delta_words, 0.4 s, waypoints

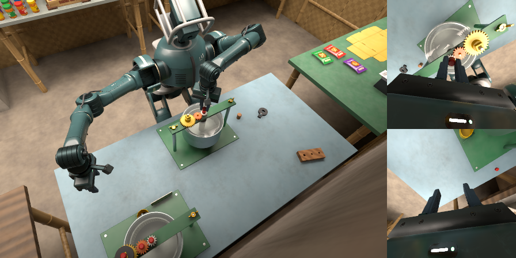R -324 779 269, -1 100 0, 17 0 -99, 55. L 84 750 607, 0 100 -1, -96 0 27, 17. Base. Camera 1061, 4 84 55, 100 -5 0

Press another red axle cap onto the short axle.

R right 0 tipaway 0 open 1 L left 26 down 25 away 8 cw 1 close 17
